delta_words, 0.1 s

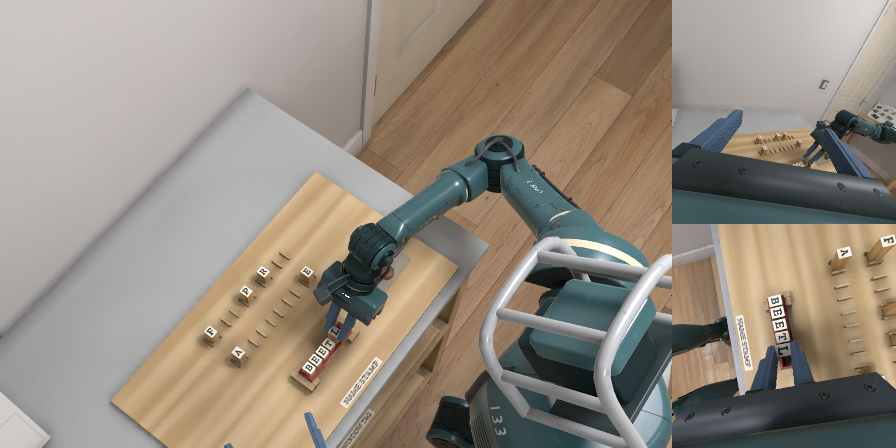R 20 1547 591, -26 90 -35, -80 0 60, 19. L -77 1313 337, -35 7 94, 93 -10 35, 110. Base. Camera 1628, 1 89 46, 100 -1 0

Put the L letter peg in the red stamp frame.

R down 8 away 1 close 18 L right 0 B500500500
